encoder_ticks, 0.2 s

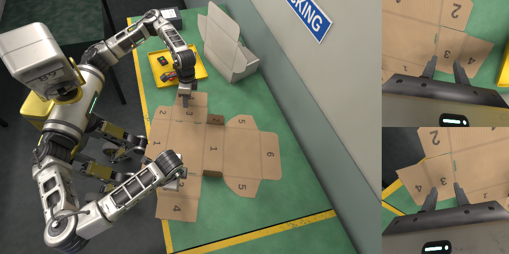R joints 118 48 -105 96 114 -89 45, 455 -212 92, 0 14 -99, -2 99 14, 40. L joints 111 37 -95 96 -69 89 -120, 449 124 93, 1 -14 -99, -2 99 -14, 40. Torso joints 220. Base. Camera 537 -459 881, -6 50 -86, 99 12 1
3390,2599,855,3136,3347,1039,2557,40,3316,2473,964,3140,1265,3059,684,40,220,0,0,2048

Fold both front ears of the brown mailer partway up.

3416,2692,842,3300,3329,1043,2626,40,3329,2539,957,3304,1265,3043,775,40,220,0,0,2048
